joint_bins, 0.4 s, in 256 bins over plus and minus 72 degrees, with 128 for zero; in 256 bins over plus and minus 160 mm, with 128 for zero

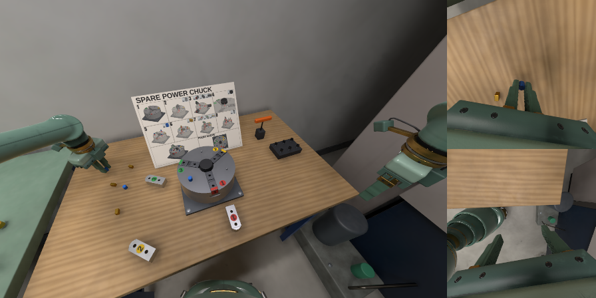R joints 116 87 -104 128 -124 114 -28, 350 -384 197, 0 0 -100, 52 -86 0, 80. L joints 88 62 -100 70 116 -83 -68, 514 492 40, 1 0 -100, 99 -17 1, 13. Torso joints 320. Base. Camera 153 1 537, 69 1 -72, 1 -100 0

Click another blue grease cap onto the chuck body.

128 128 128 128 128 128 128 185 140 131 122 161 126 120 161 0 128 128 128 128
